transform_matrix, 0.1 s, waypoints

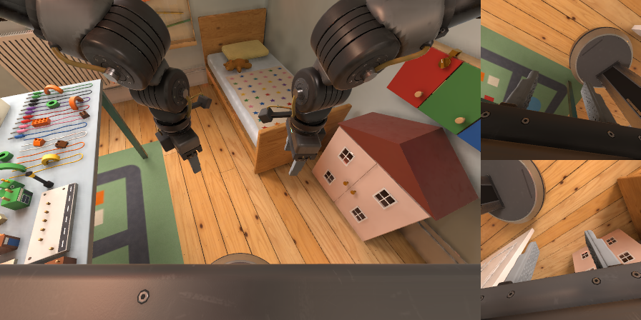R 399 -135 232, 0 0 -100, 100 0 0, 70. L 399 135 232, 1 0 -100, -80 -59 0, 66. Base. Head 0 55. Camera 121 0 622, 57 0 -82, 0 -100 0
right matrix: 0.001 1.000 -0.002 0.399 1.000 -0.001 0.003 -0.135 0.003 -0.002 -1.000 0.232; gripper: 0.070
left matrix: 0.593 -0.805 0.005 0.399 -0.805 -0.593 -0.002 0.135 0.004 -0.003 -1.000 0.232; gripper: 0.066
base: 0.000 0.000 0.000
head: -0.001 0.960

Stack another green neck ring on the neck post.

right matrix: 0.006 1.000 0.000 0.399 1.000 -0.006 0.010 -0.135 0.010 0.000 -1.000 0.231
left matrix: 0.592 -0.806 0.003 0.400 -0.806 -0.592 -0.009 0.134 0.009 0.003 -1.000 0.232
base: 0.039 0.001 0.061
head: -0.014 0.958
